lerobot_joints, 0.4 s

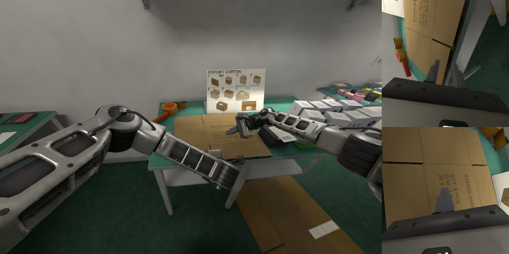R joints 70 36 -88 51 -58 47 -110, 626 -200 67, 33 58 -74, 88 10 47, 0. L joints 82 -9 -120 88 -142 81 31, 454 -79 60, 70 6 -71, -70 -7 -71, 30. Torso joints 425. Base. Head 0 40. Camera 125 0 527, 77 0 -64, 0 -100 0
{"right_j1.pos": 69.9, "right_j2.pos": 35.5, "right_j3.pos": -87.7, "right_j4.pos": 51.1, "right_j5.pos": -57.7, "right_j6.pos": 46.9, "right_j7.pos": -109.7, "right_grip.pos": 0, "left_j1.pos": 81.8, "left_j2.pos": -8.9, "left_j3.pos": -119.7, "left_j4.pos": 88.1, "left_j5.pos": -141.6, "left_j6.pos": 80.8, "left_j7.pos": 31.3, "left_grip.pos": 27, "t1.pos": 424.5, "forward.pos": 0.0, "left.pos": 0.0, "turn_left.pos": 0.0, "pan.pos": 0.0, "tilt.pos": 40.1}

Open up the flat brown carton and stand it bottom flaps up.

{"right_j1.pos": 67.6, "right_j2.pos": 33.2, "right_j3.pos": -86.7, "right_j4.pos": 47.3, "right_j5.pos": -57.0, "right_j6.pos": 46.4, "right_j7.pos": -112.7, "right_grip.pos": 0, "left_j1.pos": 78.5, "left_j2.pos": -8.7, "left_j3.pos": -122.1, "left_j4.pos": 82.1, "left_j5.pos": -144.0, "left_j6.pos": 75.9, "left_j7.pos": 30.3, "left_grip.pos": 27, "t1.pos": 424.5, "forward.pos": 0.1, "left.pos": 0.0, "turn_left.pos": 0.0, "pan.pos": 0.0, "tilt.pos": 40.1}
